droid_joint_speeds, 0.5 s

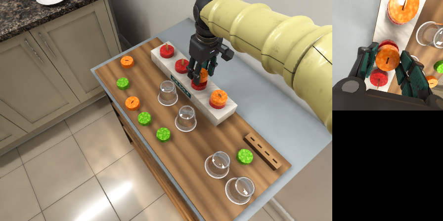R joints 131 21 42 88 -47 -67 -19, 820 -103 1008, 0 0 -100, -87 49 0, 49. Torso joints 551. Camera 360 -203 1566, 44 23 -87, 41 -91 -3

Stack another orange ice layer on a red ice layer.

[-0.03, -0.01, -0.02, 0.02, -0.02, 0.06, 0.01, 0.62, 0.000]
